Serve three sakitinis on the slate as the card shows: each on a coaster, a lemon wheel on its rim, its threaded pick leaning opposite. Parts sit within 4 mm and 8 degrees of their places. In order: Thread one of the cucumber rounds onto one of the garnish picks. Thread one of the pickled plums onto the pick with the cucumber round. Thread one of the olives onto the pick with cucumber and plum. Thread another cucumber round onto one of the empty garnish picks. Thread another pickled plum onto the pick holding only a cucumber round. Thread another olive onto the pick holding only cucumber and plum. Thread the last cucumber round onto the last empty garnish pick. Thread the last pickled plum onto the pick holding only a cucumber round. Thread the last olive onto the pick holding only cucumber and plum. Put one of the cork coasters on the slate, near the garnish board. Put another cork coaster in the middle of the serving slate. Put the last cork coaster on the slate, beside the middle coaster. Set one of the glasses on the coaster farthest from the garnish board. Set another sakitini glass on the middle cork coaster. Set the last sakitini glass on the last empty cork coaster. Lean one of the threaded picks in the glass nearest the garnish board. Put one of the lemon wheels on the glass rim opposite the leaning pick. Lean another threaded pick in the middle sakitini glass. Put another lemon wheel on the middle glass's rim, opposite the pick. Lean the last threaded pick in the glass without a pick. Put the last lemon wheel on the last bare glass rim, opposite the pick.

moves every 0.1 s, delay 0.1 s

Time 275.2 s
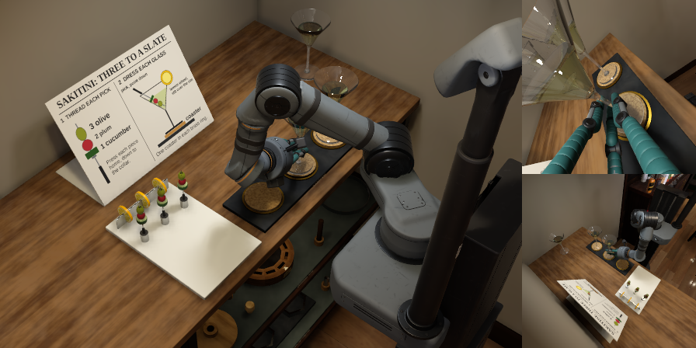C546 R524818589547551572584501445023e506724534

hold
hold
hold
R499499499
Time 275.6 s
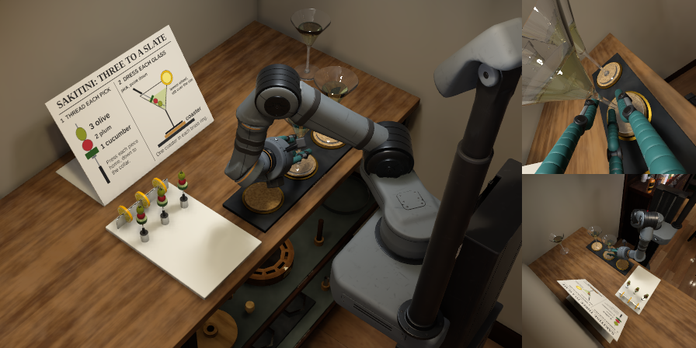C546 R524818589547551572584501445036e506724534

R494493491
R489487482
R483480473
R478476471
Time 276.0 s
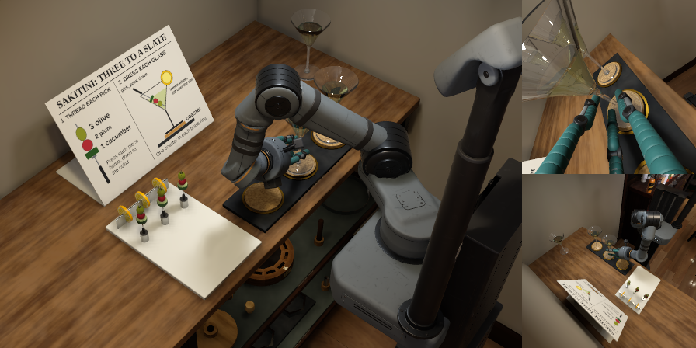C546 R520814584547551572584501445036e506720528

R474476486500499500500
R472478507500497500500
R478487532
R485496549501498499500
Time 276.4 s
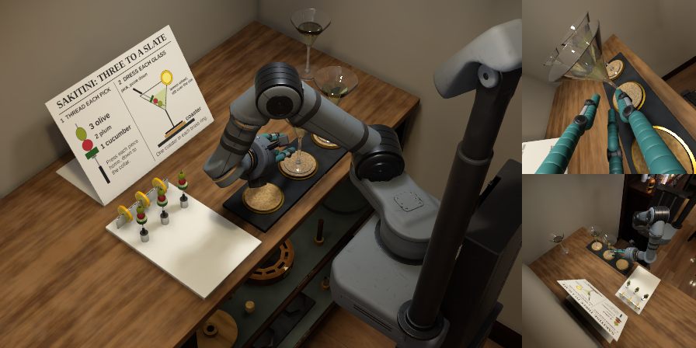C546 R509804581544552573585501448036e506715529

R490501558501497499500
R492502559501497500500
R496503559501497500500
R499503559501497500500
